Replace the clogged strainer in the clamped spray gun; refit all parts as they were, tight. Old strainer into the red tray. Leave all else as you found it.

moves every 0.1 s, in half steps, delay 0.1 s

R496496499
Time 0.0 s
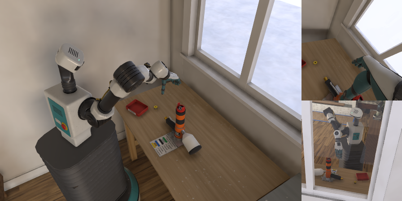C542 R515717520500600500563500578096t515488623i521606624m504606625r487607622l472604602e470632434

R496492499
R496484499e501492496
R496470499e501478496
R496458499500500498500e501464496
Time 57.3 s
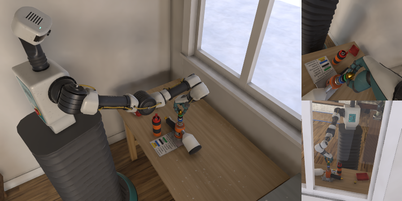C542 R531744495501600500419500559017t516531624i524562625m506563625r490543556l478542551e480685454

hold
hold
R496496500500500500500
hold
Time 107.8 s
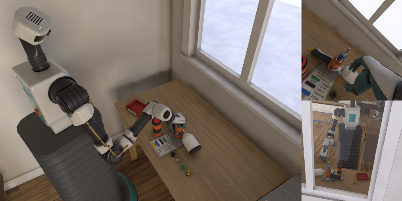C542 R524752475500600500586499551040t515519624i524574626m507575625r490540565l479539559e440726414

R526414581
R526436581500502500500
R523476569
R516516551500502500500
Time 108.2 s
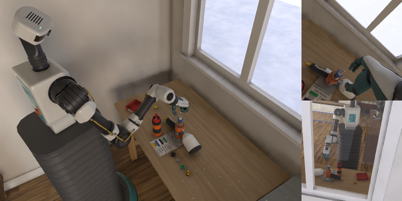C542 R529737491500600500586500550040t515519624i524574626m507575625r490540566l479539559e448722435

R507554524
R500570508
R498572498
R496560498
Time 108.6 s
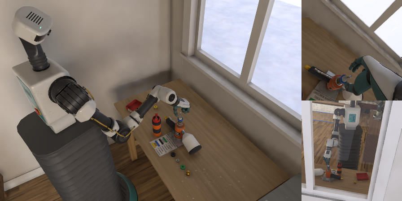C542 R531749495500600500587500550040t515519624i524574626m507575625r490540566l479539559e447721441

R496536500
R496516502
R498500502
hold
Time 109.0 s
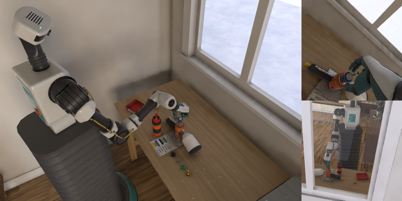C542 R531756495500600500587500550040t515519624i524574626m507575625r490540566l479539559e445722439

hold
hold
hold
R496494498
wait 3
Rt500506500i500494500m500494500
Rt500512500i500488500m500488500
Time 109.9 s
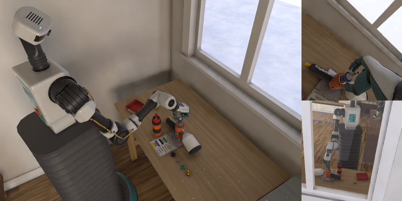C542 R531755495500600500587500550040t515519624i524574626m507575625r490540566l479539559e445722439

Rt500511500i500487500m500488500
Rt500511500i500494500m500489500
Rt500503500i500494500m500497500
Rt501502499i500497499m500497498
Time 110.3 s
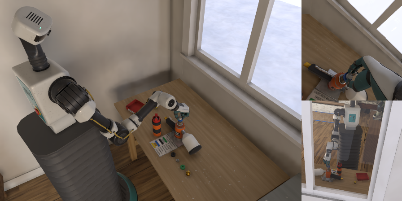C542 R531755495500600500587500550017t515531625i524562626m507563626r490540566l479539559e445722439

Rt501510496i499494498m499493496r500501498l500501498
Rt502517494i498492497m499490495r500500497l501500497
Rt501513496i499494498m499492497r500500497l501500497
Rt502513496i499492498m500491497r500500497l501500497
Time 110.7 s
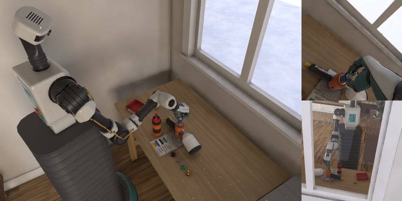C542 R531755495500600500587500550015t515532624i524560625m506562625r490540564l479539558e445722439

Rr500500497
R496492500r500500497l500500498
R496490500t502515495i498491497m500491496r500500497l500500498
R496484500t502517494i498490496m499489495l500501498
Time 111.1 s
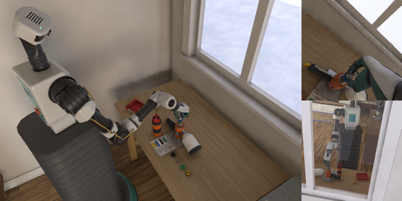C542 R531755495500600500587500550014t515532624i524560626m506562626r490540560l479539555e445722439

R496482500t503519494i498489496m499488495r500501498l500501498
R496482502i497488495m500492496
Rm500493497r500501498l500501499
Rr499501499
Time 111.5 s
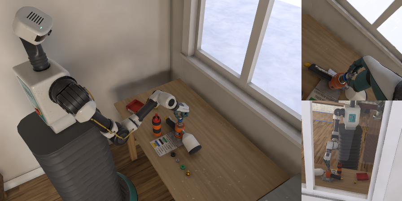C542 R531754495500600500587500550012t515533624i524561626m506559625r490541558l479540552e445723439

hold
R498490500
R498490500t504526489i498483493m500490495r500502499l500501499
Rt504528488i498482493m500489495
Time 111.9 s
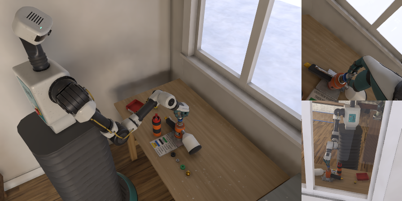C542 R531754495500600500587500550012t515533624i523561626m506559625r490541557l478541552e445722439

Rt504530487i497481492m499487494
hold
R498486502
R498478502
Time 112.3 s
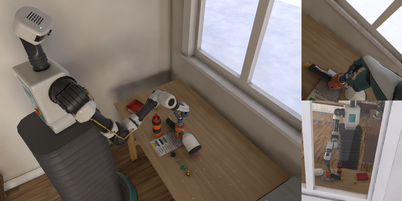C542 R531754495500600500587500550010t514534624i524560625m505558625r490543556l478542551e445722439

R498468500
R496462500i496480492m500489495
R496462502
R496458502
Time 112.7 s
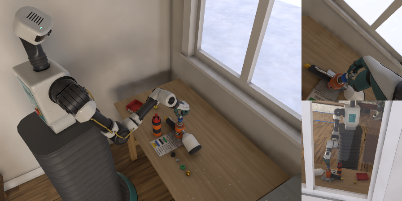C542 R531750495500600500587500550009t514534624i525560626m505557624r490543556l478542551e446722440

R498462502
R498472502
hold
Rt507528488m500491496
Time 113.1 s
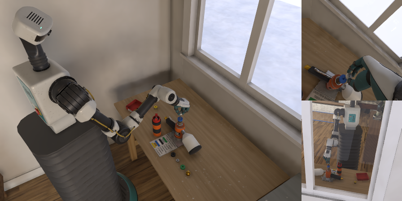C542 R531745495500600500587500550009t512534623i525560626m505557625r490543556l478542551e447721440

R498490500
hold
Rt507527488m501492496
Rt507524490i496482492m501494497
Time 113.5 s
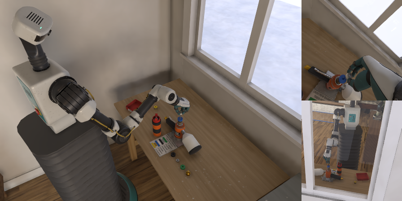C542 R531745495500600500587500550009t513534624i525560626m505557625r490543556l478542551e447721440

Rt506521492i496484493m501496498
R496492502t506518494i496485494m500497499
Rt505516494m500497499
R496492502t505516495i496486495m500497499
R496486502t505515495i496485494m500498499
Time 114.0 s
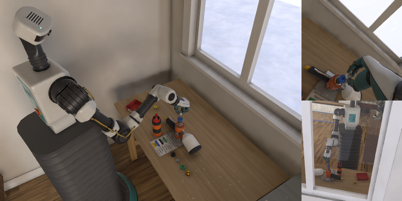C542 R531744495500600500587500550010t514534624i525560626m506558625r490543556l478542551e447721440

R496480502t506518494i496484494m500497499
R496476502m500496498
R496476502t506521493i496482493m500494498
R496476500m500495498
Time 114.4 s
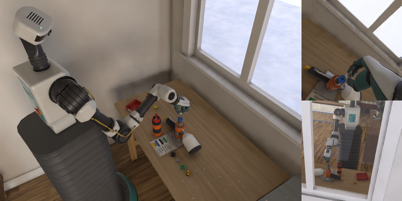C542 R531743495500600500587500550011t514533624i524560626m506557625r490543556l478542551e447721441

R496482500
R498484498t503520493i497483494m500498500
R498490498
R498492498t501518494i498483494m501499500
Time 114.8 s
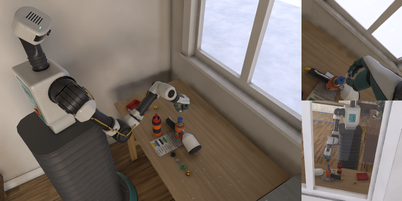C542 R531739495500600501587500550010t517533624i523561626m506556625r490543556l478542551e448720442

Rt501516494i498484494m501500499
R496494500t501515496i498485495m501500500
Rt501513496i497486495
Rt502514496
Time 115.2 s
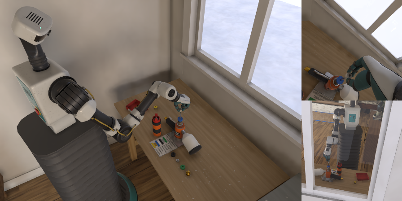C542 R531738495500600500587500550011t516533624i524561626m507557625r490543556l478542551e449720442

Rt502513496
Rt502511497i498488496
Rt501506498i499494498m500499499
R498494500t500501500i499500500m500501500
